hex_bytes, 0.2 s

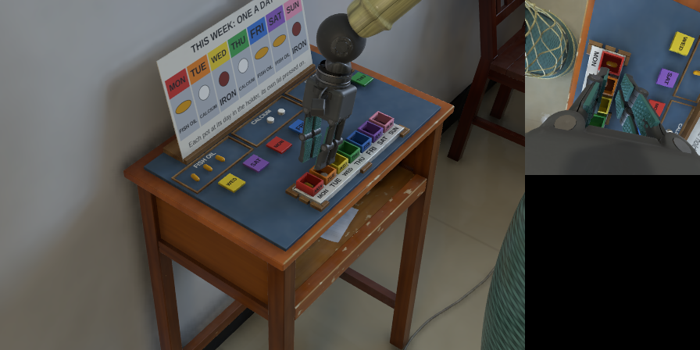R 91 1057 1251, -16 97 -20, -78 0 63, 24. Camera 1929, -1 66 75, 100 1 0

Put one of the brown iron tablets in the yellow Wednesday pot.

67C966789800800800C93
